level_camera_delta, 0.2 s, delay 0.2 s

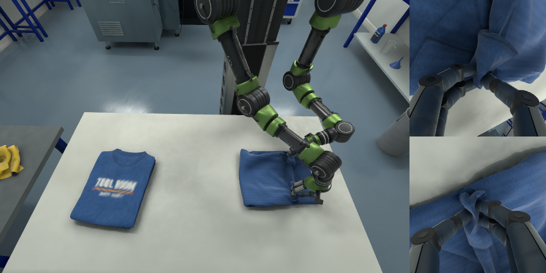R 394 833 291, -37 93 -3, -91 -35 20, 2, tips 0 -15 144, 12 4 147, -12 4 147. L 420 830 485, -55 84 -5, -81 -54 -20, 0, tips 0 10 144, 12 -8 145, -12 -5 146. Base. Camera 1677, 0 81 58, 100 0 0

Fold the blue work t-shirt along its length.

R498500500500500500498t500516493i500485492m500485492 L499500500t500484492i500512495m500514494 B500500500
